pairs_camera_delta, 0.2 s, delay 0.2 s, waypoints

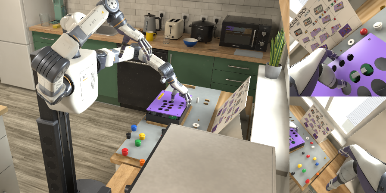R -43 -170 1174, -3 89 45, 100 5 -3, 96, tips 15 -12 123, 21 106 124, 4 106 125, -13 107 122, -28 104 102. L 210 41 1701, -2 89 46, -93 -19 32, 76, tips 14 -3 125, 23 -94 126, 5 -94 125, -10 -42 56, -22 -42 51. Camera 897, 2 -89 -45

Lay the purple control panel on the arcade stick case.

R: position x=+0 y=+0 z=+0 rotation rx=+0.0 ry=+0.4 rz=+0.2 | L: position x=-2 y=+16 z=+8 rotation rx=+1.1 ry=+0.4 rz=+0.4 grip=-15 thumb thumb_x=+4 thumb_y=-58 thumb_z=-16 index index_x=-1 index_y=+30 index_z=-1 middle middle_x=+0 middle_y=+31 middle_z=-6 ring ring_x=+1 ring_y=+1 ring_z=+1 little little_x=+1 little_y=+0 little_z=+0
